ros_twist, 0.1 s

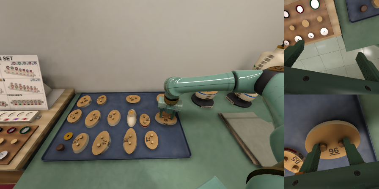R 444 -296 41, 1 1 -100, -59 -81 -1, 49. L 518 386 261, 0 0 -100, -78 -62 0, 110. Base. Camera 169 -33 519, 69 -29 -67, -39 -92 0

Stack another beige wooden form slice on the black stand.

right_twist: {linear: {x: 0.007, y: -0.067, z: 0.151}, angular: {x: 0.00, y: 0.00, z: 0.00}}
right_gripper: {position: 0.039}
left_twist: {linear: {x: 0.000, y: 0.000, z: 0.000}, angular: {x: 0.00, y: 0.00, z: 0.00}}
left_gripper: {position: 0.110}
cmd_vel: {linear: {x: 0.000, y: 0.000}, angular: {z: 0.00}}
